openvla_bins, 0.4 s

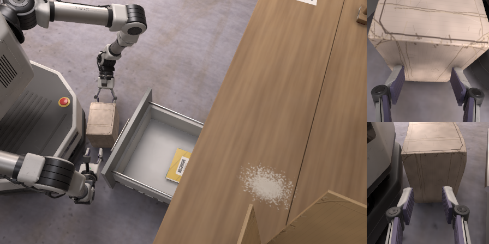R -382 131 1351, -3 -67 74, 100 4 7, 40. L -370 -79 1491, -9 97 24, -99 -7 -12, 64. Camera 1445, 7 -42 -90

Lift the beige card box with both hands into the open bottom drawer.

128 128 128 128 128 128 106 122 147 119 130 127 128 171
